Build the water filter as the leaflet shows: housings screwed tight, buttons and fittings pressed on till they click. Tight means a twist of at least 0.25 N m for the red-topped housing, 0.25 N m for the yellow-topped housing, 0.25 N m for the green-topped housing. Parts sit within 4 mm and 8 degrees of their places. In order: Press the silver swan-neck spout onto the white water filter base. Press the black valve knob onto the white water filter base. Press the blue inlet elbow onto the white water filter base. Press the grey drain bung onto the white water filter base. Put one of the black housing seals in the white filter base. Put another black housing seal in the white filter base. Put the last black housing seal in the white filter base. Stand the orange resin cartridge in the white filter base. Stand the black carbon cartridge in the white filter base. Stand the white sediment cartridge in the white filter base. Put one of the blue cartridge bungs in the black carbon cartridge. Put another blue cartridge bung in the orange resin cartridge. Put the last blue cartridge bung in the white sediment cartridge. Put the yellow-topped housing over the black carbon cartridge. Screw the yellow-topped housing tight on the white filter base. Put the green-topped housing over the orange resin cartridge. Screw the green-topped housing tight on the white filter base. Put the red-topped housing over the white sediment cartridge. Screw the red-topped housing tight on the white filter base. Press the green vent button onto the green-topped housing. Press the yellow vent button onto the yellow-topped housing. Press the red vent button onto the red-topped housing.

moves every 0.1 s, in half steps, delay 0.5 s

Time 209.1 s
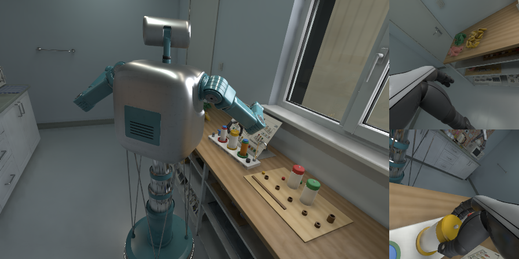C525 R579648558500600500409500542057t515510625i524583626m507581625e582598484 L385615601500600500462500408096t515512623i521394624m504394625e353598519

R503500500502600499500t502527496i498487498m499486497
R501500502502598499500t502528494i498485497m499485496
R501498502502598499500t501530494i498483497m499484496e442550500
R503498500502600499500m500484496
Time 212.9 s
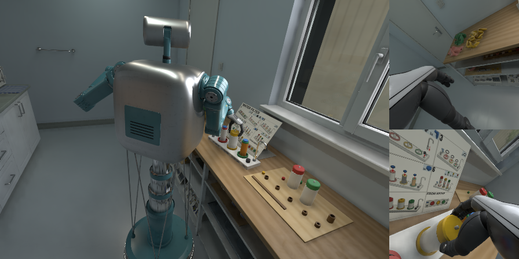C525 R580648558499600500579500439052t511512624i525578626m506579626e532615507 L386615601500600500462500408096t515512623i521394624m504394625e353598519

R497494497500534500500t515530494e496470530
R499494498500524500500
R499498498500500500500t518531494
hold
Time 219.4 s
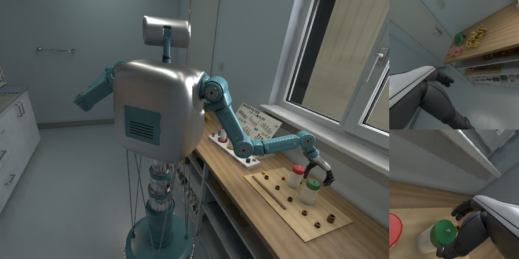C525 R656649442500600500590500456071t515504625i524590625m506590625e564617457 L385615601500600500462500408096t515512623i521394624m504394625e353598519

hold
Rt500502500i500498500m500497500
Rt500504500i500495500m500495500
Rt500504500m500495500
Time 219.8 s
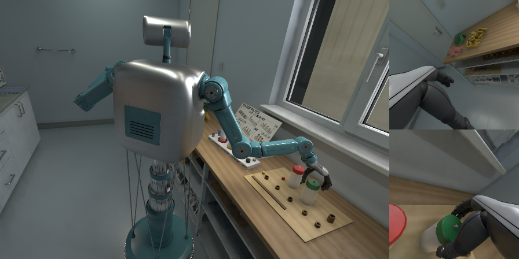C525 R656655442500600501590500456071t515504625i524590625m506590625e562618457 L386615601500600500462500408096t515512623i521394624m504394625e353598519

Rt500504500i500495500m500495500
Rt500504500i500495500m500495500
Rt500504500i500495500m500495500
Rt500504500i500495500m500495500
Rt500499500i500495500m500500499
Rt500504500i500498500m500498500
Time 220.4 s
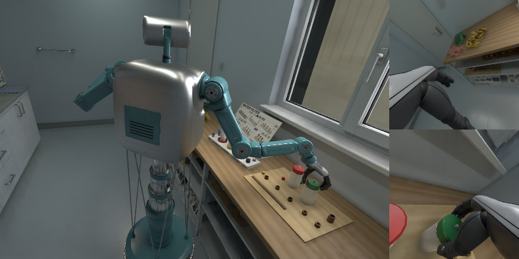C525 R656655442500600501590500456062t515508625i524585625m506585626e562618457 L385615601500600500462500408096t515512623i521394624m504394625e353598519

Rt501513499i500496500m500494499
Rt501522497i499492499m500490498
Rt501522497i499491499
Rt501522496i499488498m500487497
R500500500
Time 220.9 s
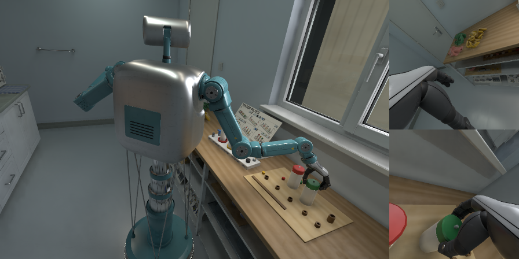C525 R656655442500600501590500456056t515509625i524579626m506581625e562618457 L385615601500600500462500408096t515512623i521394624m504394625e353598519

R500496500
R500480500t501523497
R498458501500498500500
R492436507500488500500
R487420509500478500500
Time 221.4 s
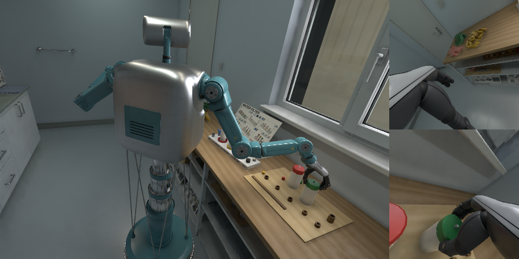C525 R656655442500600501590500456053t515512624i524579625m507580625e562618457 L386615601500600500462500408096t515512623i521394624m504394625e353598519

R482412510500472500500
R479408513500468500500
R476408515498466501500
R476412515498464501500
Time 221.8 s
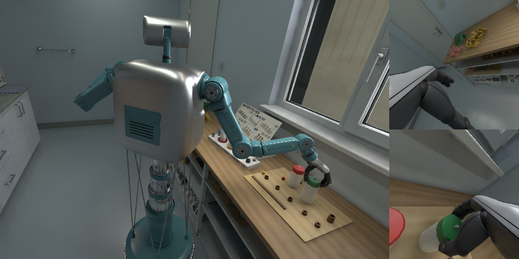C525 R656647443500600501591500459052t515512624i524579625m507579625e563617456 L386615601500600500462500408096t515512623i521394624m504394625e353598519

R478422514501464502500
R478432514501464502500
R478444514501464502500
R478456514501464502500
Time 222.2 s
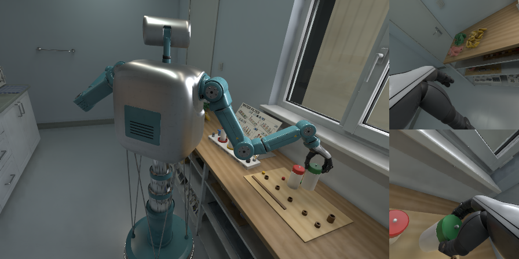C525 R651628445501600500598499480052t515512624i524579625m507579625e565615451 L386615601500600500462500408096t515512623i521394624m504394625e353598519

R478464514501466502500
R478468514500466500500
R479468513500468500500
R479472513501470502500e509486477
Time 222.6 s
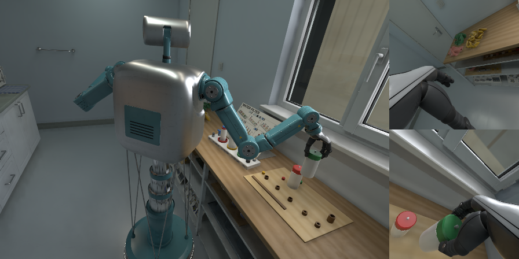C525 R646613448500600500600500507052t515512624i524579625m507579625e569612447 L386615601500600500462500408096t515512623i521394624m504394625e353598519

R485482507501482502500
R494492502500494500500
R500498500
hold
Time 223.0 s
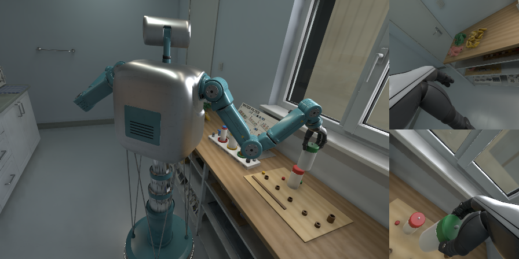C525 R641606451500600500595500532052t515512624i524579625m507579625e571609445 L386615601500600500462500408096t515512623i521394624m504394625e353598519

Rt502523496
B504504500
B511512500
B519520500
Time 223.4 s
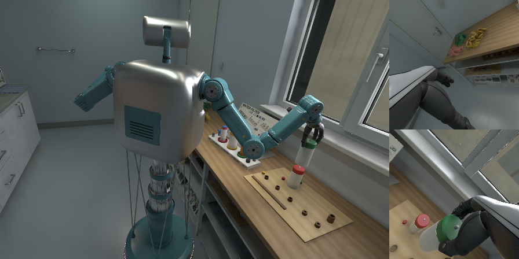C525 R640604452500600500592500539052t515512624i524579625m507579625e571608442 L386615601500600500462500408096t515512623i521394624m504394625e353598519

B526528501
B533534501
B538539500
B541543500
B543546501
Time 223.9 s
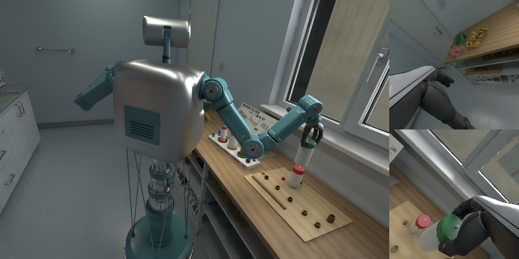C525 R638604456500600500592500539052t515512624i524579625m507579625e569608448 L384614605500600500462500408096t515512623i521394624m504394625e350598525

R498498501 B544547501
B544546501
B542544501
B539541500
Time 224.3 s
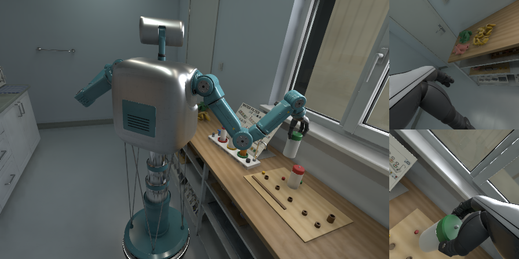C525 R629604477500600500592500539052t515512624i524579625m507579625e559608470 L375615625500600500462500408096t515512623i521394624m504394625e341598546

B534536500
B528530500
B522523501
B515515501
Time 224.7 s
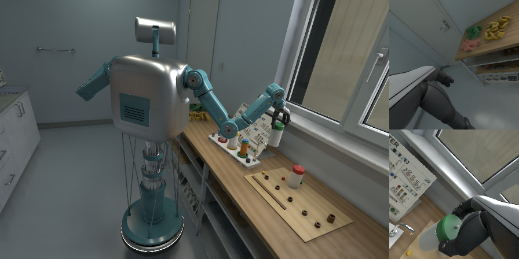C525 R618604504500600500592500540052t515512624i524579625m507579625e548608496 L363615651500600500462500407096t515512623i521394624m504394625e329598572

B507507500
hold
hold
hold
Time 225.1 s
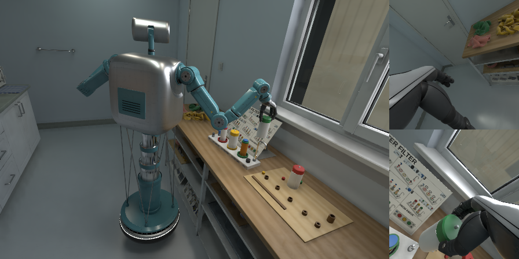C525 R609604523500600500592500540052t515512624i524579625m507579625e540608514 L354615670500600500462500407096t515512623i521394624m504394625e321598589

hold
hold
hold
hold
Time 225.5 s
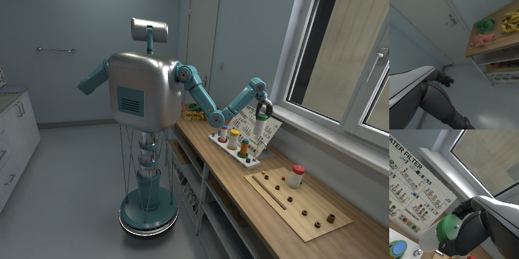C525 R608604526500600500592500540052t515512624i524579625m507579625e539608516 L352615674500600500462500407096t515512623i521394624m504394625e320598592

hold
R494504505500484500500e494498484
R488510508501470502500e490496469
R481512508501464502500e487494464
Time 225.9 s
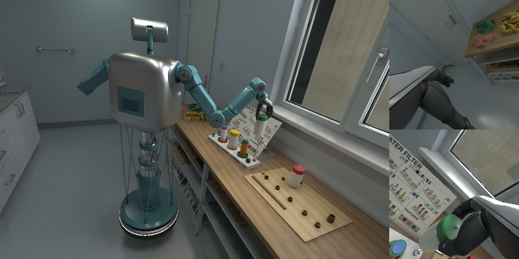C525 R608604526500600500592500540052t515512624i524579625m507579625e539608516 L352615674500600500462500407096t515512623i521394624m504394625e320598592

R476512512500464500500e484496463
R476510515500464500500e484494463
R476510515501462502500e486490465
R481508511501462502500e490486467
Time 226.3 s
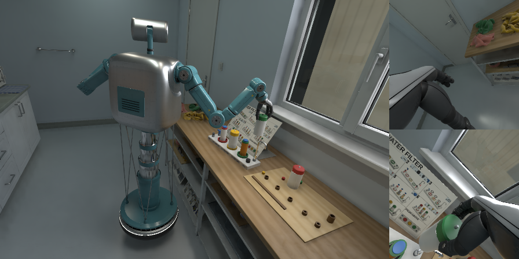C525 R607605527500600500588500547052t515512624i524579625m507579625e538608513 L352615674500600500462500407096t515512623i521394624m504394625e320598592

R482508510500464500500e493484467
R479510513500464500500e493484467
R476510515500464500500e491484468
R475514514501464502500e490484469
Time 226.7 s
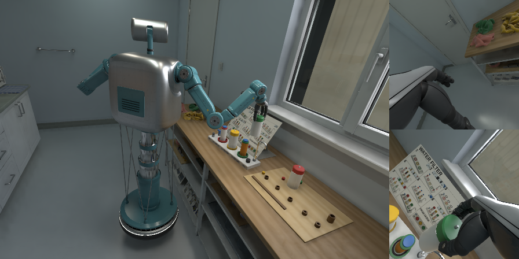C525 R602607530500600500573500569052t515512624i524579625m507579625e535606505 L352615674500600500462500407096t515512623i521394624m504394625e320598592

R475520514501466502500e488486474
R481532511501474502500e487498485
R487538509500482500500
R491526505500490500500
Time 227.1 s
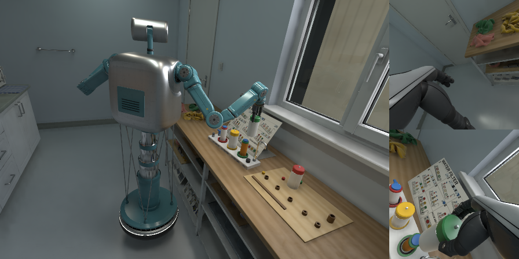C525 R598609533500600499551501586052t515512624i524579625m507579625e533603498 L352615674500600500462500407096t515512623i521394624m504394625e320598592

hold
hold
hold
R503506495
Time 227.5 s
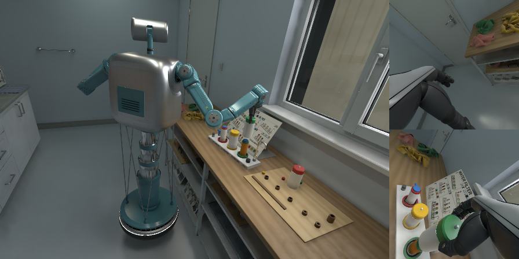C525 R593615535499600500531500595052t515512624i524579625m507579625e530602494 L352615674500600500462500407096t515512623i521394624m504394625e320598592

R507518489500500497500
R505542490
R500566497
R500576500
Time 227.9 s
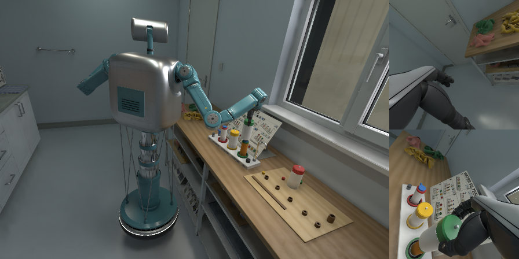C525 R592617536499600500528500596052t515512624i524579625m507579625e530603494 L352615674500600500462500407096t515512623i521394624m504394625e320598592

R500576500
R500570500
R500560500
R500544500
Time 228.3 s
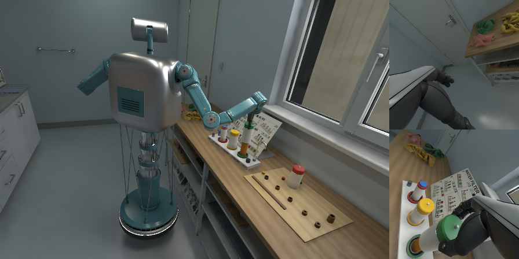C525 R593625534500600500528500596052t515512624i524579625m507579625e527605495 L352615674500600500462500407096t515512623i521394624m504394625e320598592

R498534501
R500524500
R500516500
hold
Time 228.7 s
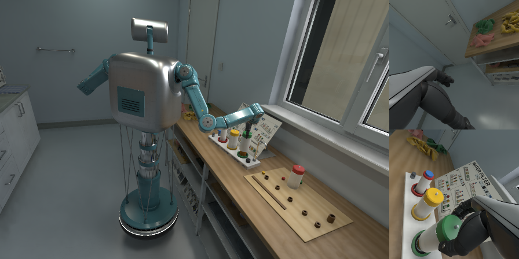C525 R593641534500600500528500596052t515512624i524579625m507579625e522609497 L352615674500600500462500407096t515512623i521394624m504394625e320598592

R500502500
hold
hold
R500502500500544500500
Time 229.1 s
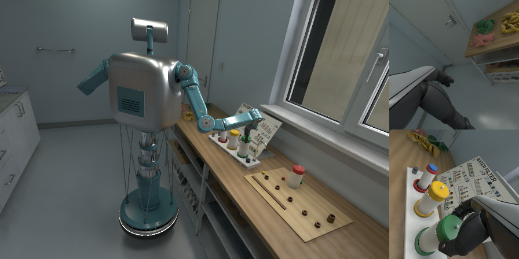C525 R593647534500600500528500596052t516512624i524579625m507579625e521611498 L352615674500600500462500407096t515512623i521394624m504394625e320598592

R502502499500588500500e434544525
R502500499500606500500
R502502499500608500500e438550563
R502502499499608498500
R500500500499608498500
R500500500499608498500
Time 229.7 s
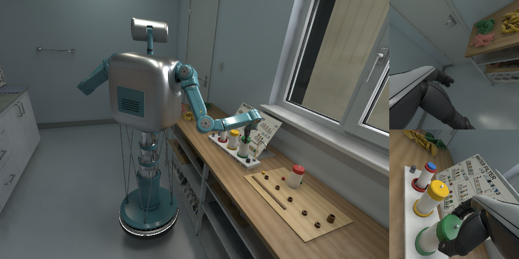C525 R593647534500600499548500588052t516512624i524579625m507579625e515615500 L353615674500600500462500407096t515512623i521394624m504394625e320598592

R500500500500608500500
R500500500500606500500
R500500500500606500500
R500500500497608500500
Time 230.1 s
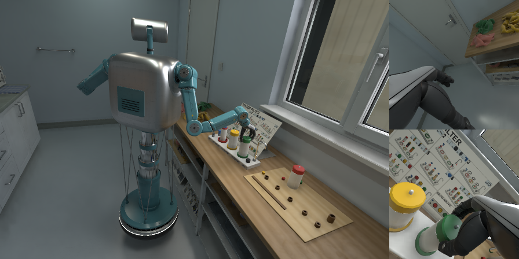C525 R593647534500600499596500528052t516512624i524579625m507579625e504624516 L352615674500600500462500407096t515512623i521394624m504394625e320598592

R500500500498608501500
R500500500498606501500
R500498500498606501500e571460568
R500498500498608501500e579446567
